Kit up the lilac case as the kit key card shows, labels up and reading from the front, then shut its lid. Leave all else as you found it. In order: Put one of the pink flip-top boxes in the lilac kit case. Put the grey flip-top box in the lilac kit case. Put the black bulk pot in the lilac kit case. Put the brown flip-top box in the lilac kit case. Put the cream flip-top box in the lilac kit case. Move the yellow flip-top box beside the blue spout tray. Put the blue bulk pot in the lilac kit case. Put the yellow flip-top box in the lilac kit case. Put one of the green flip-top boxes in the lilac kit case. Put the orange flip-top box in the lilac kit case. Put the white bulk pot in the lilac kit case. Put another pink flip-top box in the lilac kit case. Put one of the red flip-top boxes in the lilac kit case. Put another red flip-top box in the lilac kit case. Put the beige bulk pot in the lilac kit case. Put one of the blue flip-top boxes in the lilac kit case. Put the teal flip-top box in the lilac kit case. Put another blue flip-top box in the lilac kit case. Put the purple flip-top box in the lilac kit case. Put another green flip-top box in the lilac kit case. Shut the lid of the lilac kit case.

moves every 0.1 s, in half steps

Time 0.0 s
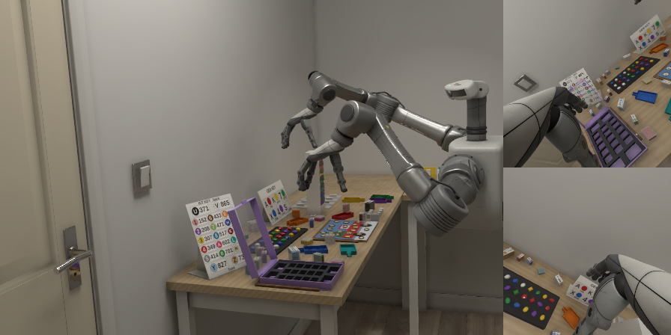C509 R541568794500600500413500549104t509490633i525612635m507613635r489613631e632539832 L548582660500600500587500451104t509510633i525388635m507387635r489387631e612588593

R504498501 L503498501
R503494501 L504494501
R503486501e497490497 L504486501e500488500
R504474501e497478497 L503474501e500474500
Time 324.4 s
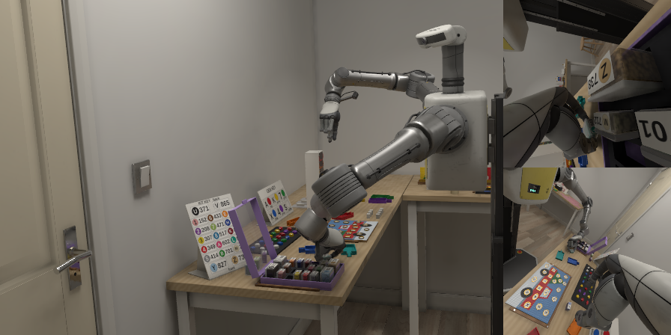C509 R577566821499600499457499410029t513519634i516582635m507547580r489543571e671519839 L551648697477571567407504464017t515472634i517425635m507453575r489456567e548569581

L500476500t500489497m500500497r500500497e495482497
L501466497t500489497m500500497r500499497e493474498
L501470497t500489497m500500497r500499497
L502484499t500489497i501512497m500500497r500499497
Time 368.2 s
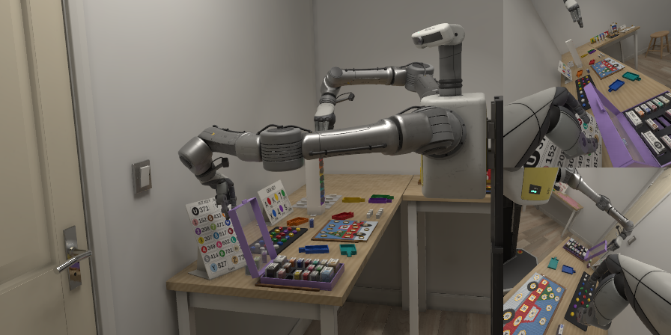C509 R569566800499600499457499410023t514524634i516579635m506546580r489544571e663510814 L478603680520598492468499405018t515473634i517426635m507453580r489456571e517545598

hold
hold
L517496488
L531490479
L537486477e508488461
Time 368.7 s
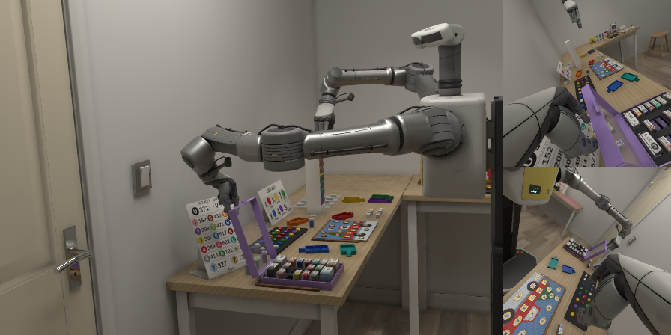C509 R569566800499600499457499410023t514524634i516579635m506546580r489544571e663510814 L481602678519598492469498405018t515473634i517426635m507453580r489456571e518544594

L539482479e508484466
L542482480e509486463
L544482481
L544484481
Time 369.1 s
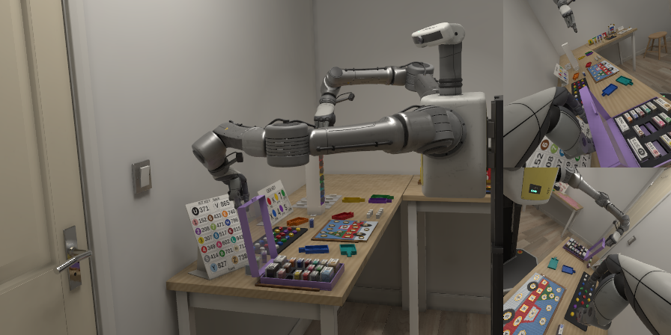C509 R569566800499600499457499410023t514524634i516579635m506546580r489544571e663510814 L488599674519598492469498405017t515473634i517426635m507453580r489456571e520540585

L541486482
L533490485
L526492489
L520496491
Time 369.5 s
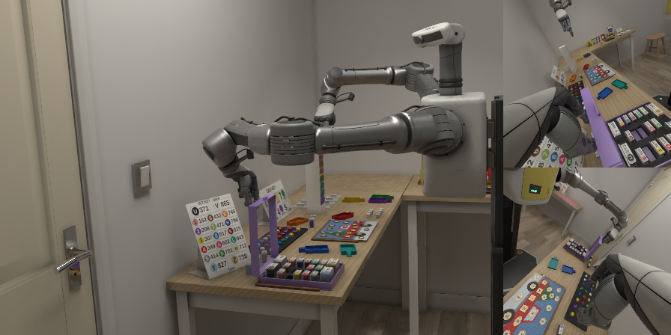C509 R569566800499600499457499410023t514524634i516579635m506546580r489544571e663510814 L497597671519598492469498405018t515473634i517426635m507453580r489456571e522539579

L513496494
L500498500
L487498504
L471498509
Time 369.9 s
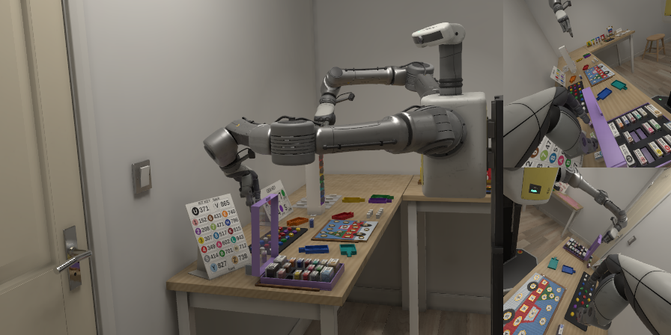C509 R569566800499600499457499410023t514524634i516579635m506546580r489544571e663510814 L496596671520598492469499405017t515473634i517426635m507453580r489456571e522539579

L464496512
L476496510e488502529
L492498502e492498515
Le496496508
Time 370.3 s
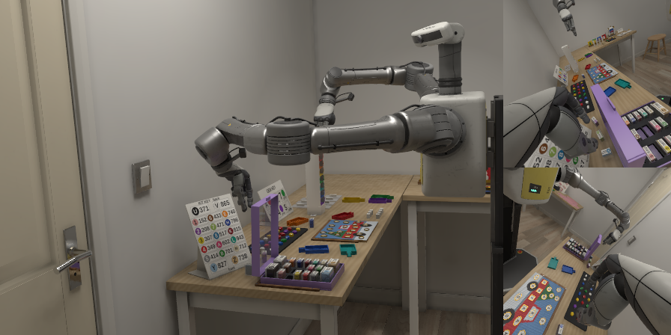C509 R569566800499600499457499410023t514524634i516579635m506546580r489544571e663510814 L491596674520598492468499405017t515473634i517426635m507453580r489456571e521539584

hold
hold
L500524500506500498500
L498554501509500495500
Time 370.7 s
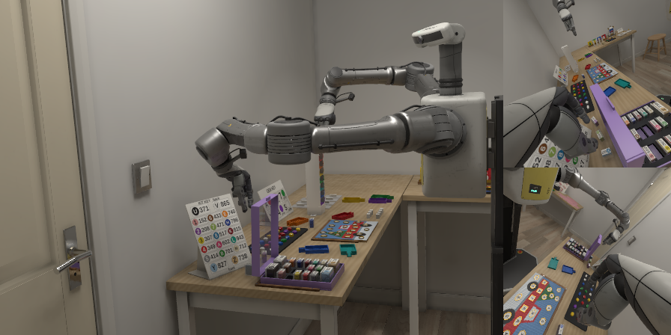C509 R569566800499600499457499410023t514524634i516579635m506546580r489544571e663510814 L491598674520598493468500405017t515473634i517426635m507453580r489456571e521540584

L498582501512502492500
L499594503514502491500
L501602504514502491500e501572523
L501600502514502491500e501570529
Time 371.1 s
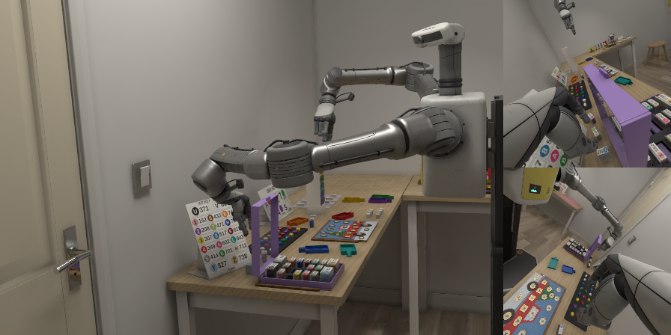C509 R569566800499600499457499410023t514524634i516579635m506546580r489544571e663510814 L491615675526597501468510406017t515473634i517426635m507453580r489456571e521554586

L501590502512502492500
L501578502510502492500
L501560502509500495500
L502546499505500496500
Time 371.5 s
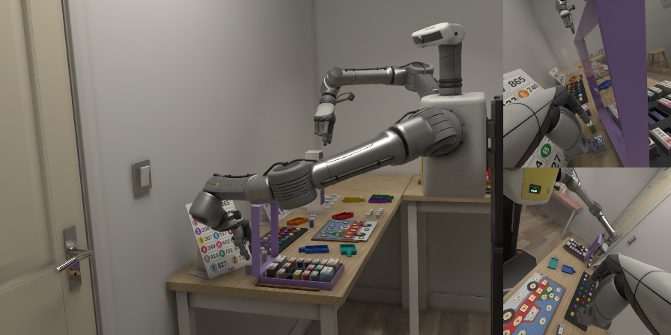C509 R569566800499600499457499410023t514524634i516579635m506546580r489544571e663510814 L491634676533594509467521408017t515473634i517426635m507453580r489456571e522567591

L502524499504500499500
hold
hold
hold
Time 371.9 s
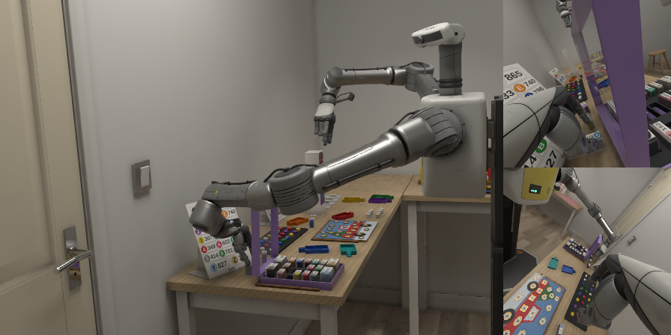C509 R569566800499600499457499410023t514524634i516579635m506546580r489544571e663510814 L491638676533594511467522408017t515473634i517426635m507453580r489456571e523570592

L503510495500502500500
L502520493500504500500
L502526493
L501524496
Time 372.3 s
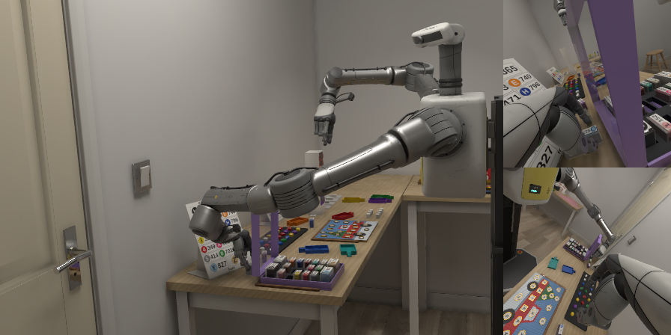C509 R569566800499600499457499410023t514524634i516579635m506546580r489544571e663510814 L491642675534594510466522409017t515473634i517426635m507453580r489456571e523572594

L501520497e499506517
L502512499
L502504499
hold
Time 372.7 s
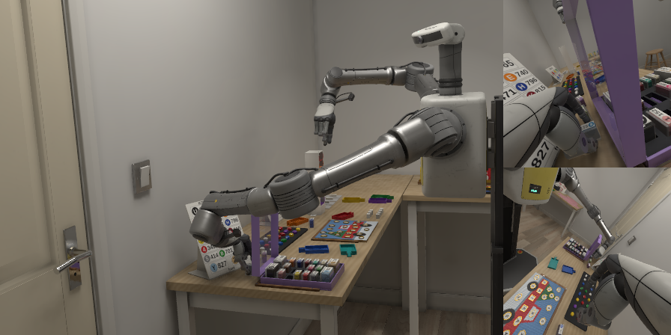C509 R569566800499600499457499410023t514524634i516579635m506546580r489544571e663510814 L491645676534594510466522409017t515473634i517426635m507453580r489456571e523573595

hold
Lt501497500
Lt501493500i499503501
L501498497t501494500i500507501
Lt501495500i501510500
Lt501495500i501506500
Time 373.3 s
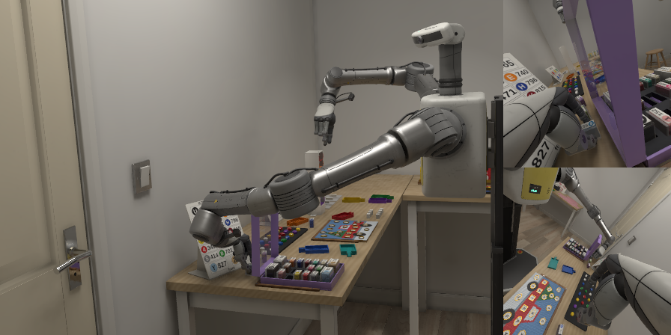C509 R569566800499600499457499410023t514524634i516579635m506546580r489544571e663510814 L491645675534594510466522409008t516467634i517432636m507453580r489456571e523573595

Li500505500
Lt500496498i500505498
Lt500492497i501511496m500500497r500500497
Lt501488496i502514495
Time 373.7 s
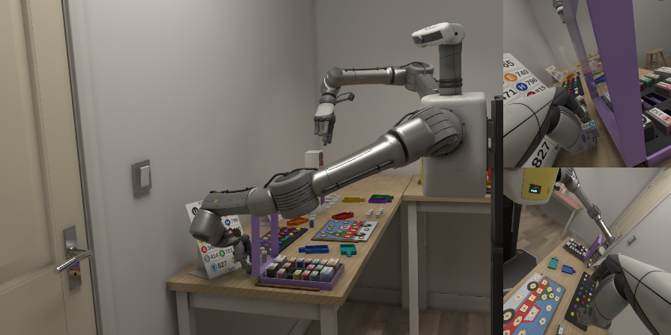C509 R569566800499600499457499410023t514524634i516579635m506546580r489544571e663510814 L491645675534594510466522409007t516467634i517435635m507453580r489456571e523573595

L501490497t501486496i502512496m500500496r500500497
L501480497t501486496m500500497r500500497
L502468499t501486496m500500497r500500497
L504464499t501486496m500500497r500500497
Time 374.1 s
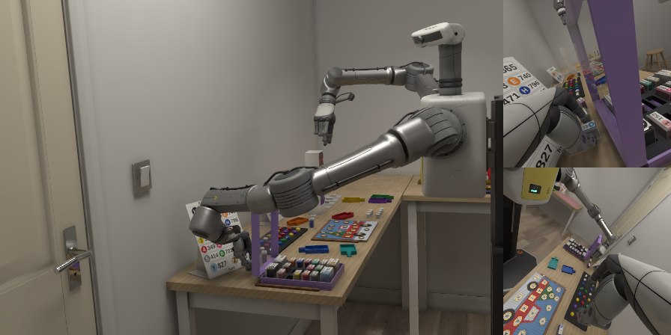C509 R569566800499600499457499410023t514524634i516579635m506546580r489544571e663510814 L491641676534594510466522409006t516466634i517435635m507453575r489456566e523571594

L503474497t501486496m500500497r500499497
Lt501486496m500500497r500499497
Lt501486496m500500497r500499497
Lt501486496m500500497r500499497
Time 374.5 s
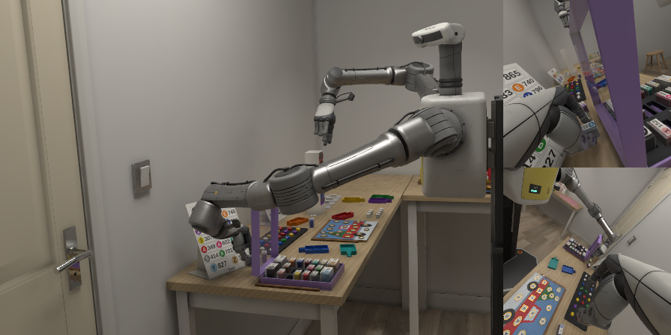C509 R569566800499600499457499410023t514524634i516579635m506546580r489544571e663510814 L491638675534594510466522409006t516466634i517435635m507452571r489455562e523570593

Lt501486496m500500497
Lt501486496m500499497r500499498
L499484503t501486496r500499499
L495456510t501486496
L492430528499502503500t501486496
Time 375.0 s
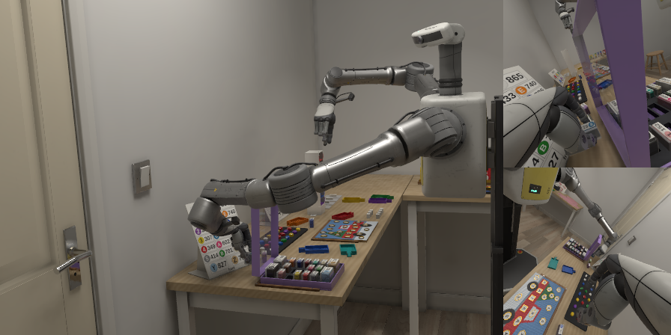C509 R569566800499600499457499410023t514524634i516579635m506546580r489544571e663510814 L490634676534594510466522409007t516466634i517435635m507451568r489454560e522568593

L492416553t501486496e483458537
L503420579496504508500t501486496e478452556
L522436598492510515500t501486496e480454568
L548460602489516525500t501486496e485458564
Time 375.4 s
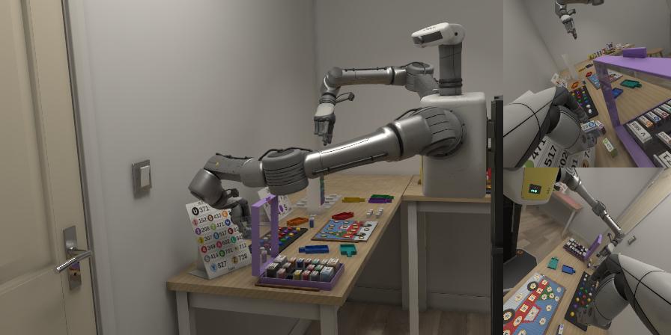C509 R569566800499600499457499410023t514524634i516579635m506546580r489544571e663510814 L491619692528596506461517410007t516466634i517435635m507451568r489454560e518558602

L576480597487524536500t501486496
L591496579485532545500t501486496i502511497
L599504558486536549500t501486496
L601508538490542547500t501486496
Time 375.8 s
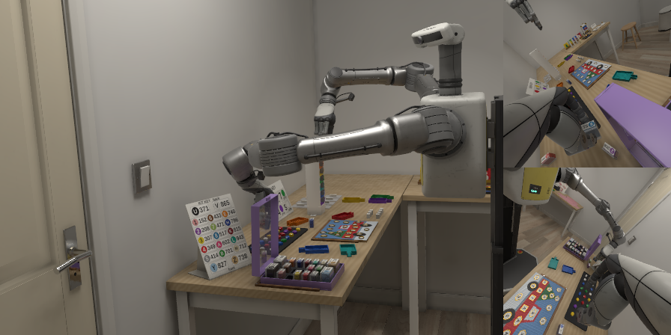C509 R569566800499600499457499410023t514524634i516579635m506546580r489544571e663510814 L505618708503600493443496418006t516466634i517435635m507451568r489454560e516550613

L598506523495546544500t501487496
L595506509499550536500t501487496e499480523
L596504496502554527500t501487496e500486519
L590500485502558512500t501487496e500490513
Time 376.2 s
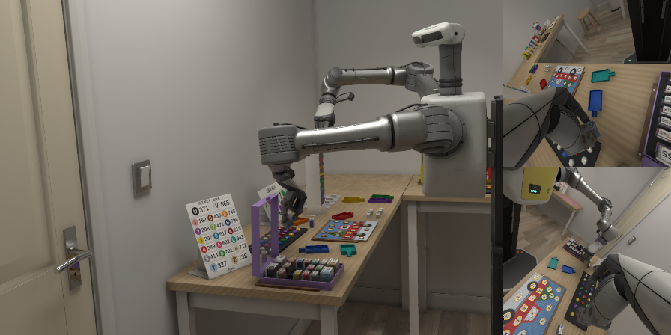C509 R569566800499600499457499410023t514524634i516579635m506546580r489544571e663510814 L524619713470595495423473442006t516465634i517435636m507451568r489454560e516545618

L577498477499560498500t501487496e501498515
L563498473492556484500t501487496e501508516
L550500473487552473500t501487496e502512527
L538504475478546465500t501488496e505520540
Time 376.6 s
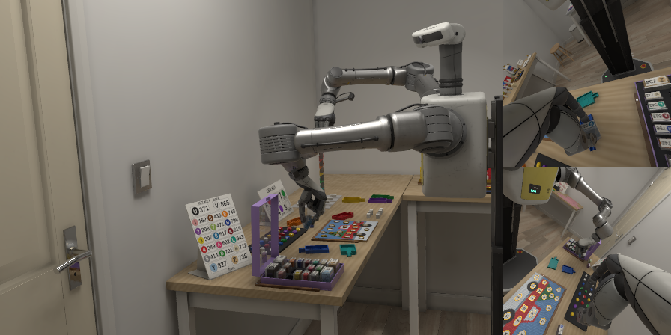C509 R569566800499600499457499410023t514524634i516579635m506546580r489544571e663510814 L541619708476597506404477485006t516465634i517434636m507451568r489454560e516545621

L532508475472542461500t501488496e508526556
L525516479466538461500t501488496e514534573
L521528480462534462500t501487496
L516542484464528468500t501487497
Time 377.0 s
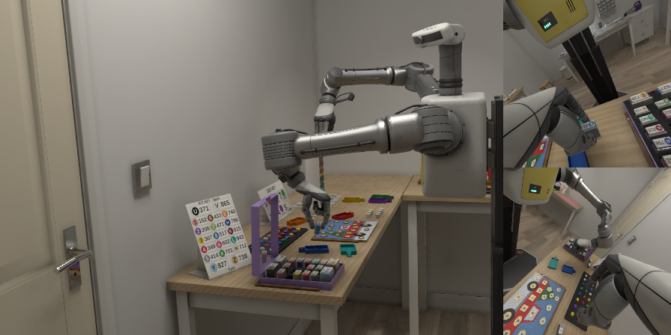C509 R569566800499600499457499410023t514524634i516579635m506546580r489544571e663510814 L547622703499599490401500513006t516465634i517435636m507451568r489454560e519552634

L512560486468522473500t501487497
L509564489475514481500t501487497
L506558492486506490500t501487496
L503540495495502497500e516526522
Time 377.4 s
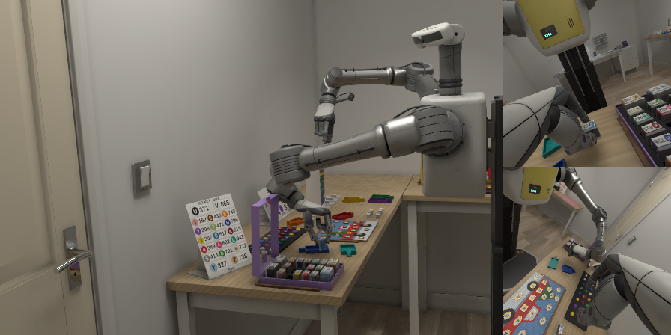C509 R569566800499600499457499410023t514524634i516579635m506546580r489544571e663510814 L550636700514594468406522524006t516465634i517434636m507451568r489454560e525564646

L501518497
hold
hold
hold
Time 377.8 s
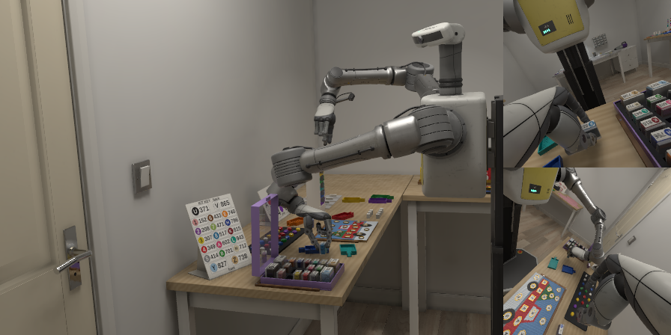C509 R569566800499600499457499410023t514524634i516579635m506546580r489544571e663510814 L550639700514594467406522524006t516465634i517434636m507451568r489454560e525565647

L501510497
L501522497
L501526497
L501522497
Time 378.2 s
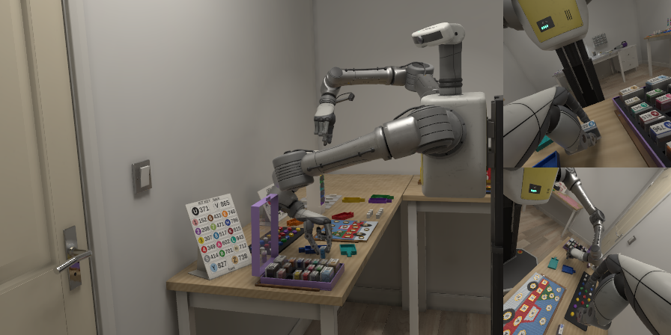C509 R569566800499600499457499410023t514524634i516579635m506546580r489544571e663510814 L550643700514594467406522524006t516465634i517434636m507451568r489454560e526567648

L501514497
L501508497
hold
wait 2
Lt501494498i501506498
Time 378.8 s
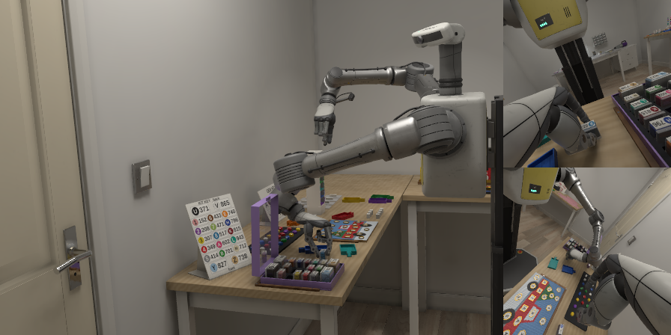C509 R569566800499600499457499410023t514524634i516579635m506546580r489544571e663510814 L550645700514594468406522524006t516465634i517434636m507451568r489454560e527569648

L501496497t500499500i500501500
Lt500501500i500499500
hold
L501496497t500501500i500499500
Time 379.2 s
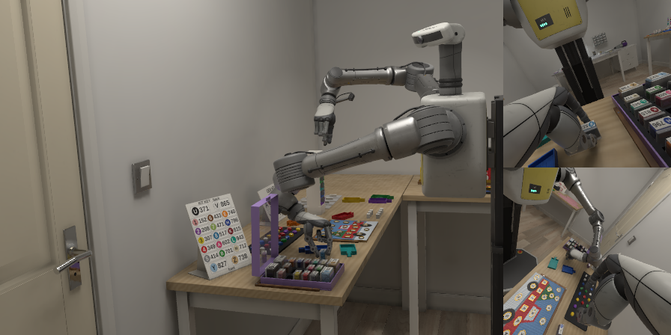C509 R569566800499600499457499410023t514524634i516579635m506546580r489544571e663510814 L550645700514594468406522524009t516467634i517433636m507451568r489454560e527569648

L501494497i500499500
L501490497t499504500i499495500m500500501
L501482497t499506500i499493500m500499504r500502505
L501466497m500501507e494480500
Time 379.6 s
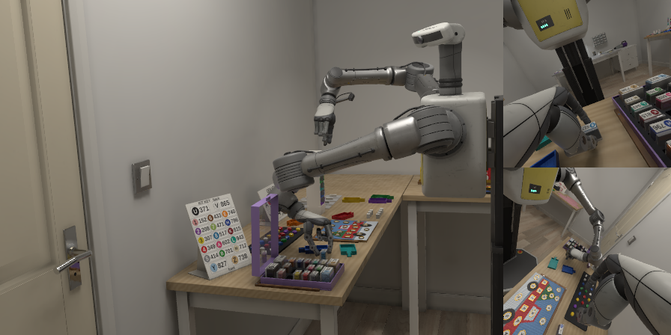C509 R569566800499600499457499410023t514524634i516579635m506546580r489544571e663510814 L550643700514594468406522524014t515470634i517428636m507451569r489454561e526568648

L505454496501496502500m500501504r500501506e487468494
L520442496507482508500m500502507r500501506e475458464
L532440496513466515500r500501506e468452435
L532450489514452518500m500500505
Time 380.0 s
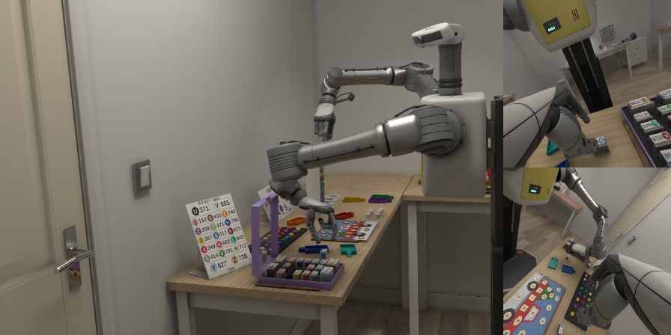C509 R569566800499600499457499410023t514524634i516579635m506546580r489544571e663510814 L553632700511596474402515513018t515473634i516425636m507453577r489456569e521559640

L525464486515444520500
L514478485513442521500m500500502
L506486485512442517500
L500494487509440516500e492470425
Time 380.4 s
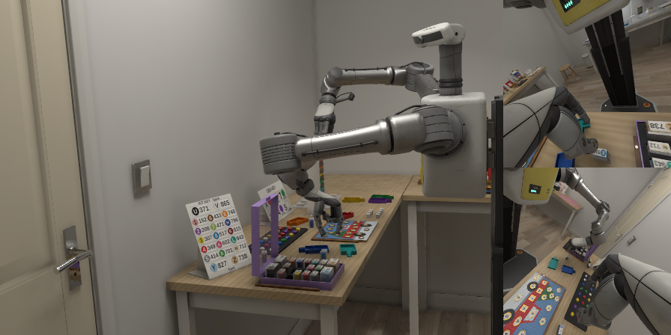C509 R569566800499600499457499410023t514524634i516579635m506546580r489544571e663510814 L556626698504599485404500473018t515474634i516425636m507453580r489457571e517551620

L495500491509438514500
L492506494508436512500
L488512496508436510500
L487518498508438506500
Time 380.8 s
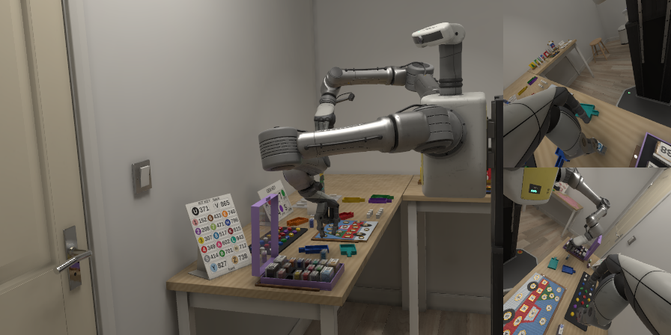C509 R569566800499600499457499410023t514524634i516579635m506546580r489544571e663510814 L554628698500600491426493433018t515474634i516425636m507453580r489457571e516546607

L486522502509440503500
L487526504511446503500
L489528504511454503500
L490528503509464501500
